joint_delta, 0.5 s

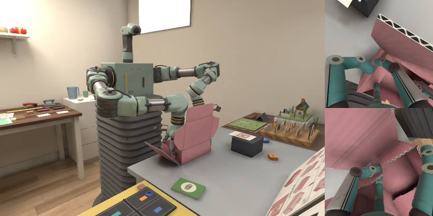R joints 78 23 -87 92 -130 107 107, 487 -71 837, -9 3 -100, -30 95 6, 60, tips 0 -4 143, 87 49 137, -9 6 145. L joints 99 30 -112 113 -135 83 38, 520 128 883, 34 2 -94, 84 -45 30, 60, tips 0 -5 144, 17 -9 108, -74 -51 142. Torso joints 336. Base. Camera 1033 -678 1236, -70 67 -22, 69 72 1

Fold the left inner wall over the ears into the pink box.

R493499496496493493502485t500505498i490495507m510493494 L527424466459533562456497t500505503i500500500m503497500 B500500500
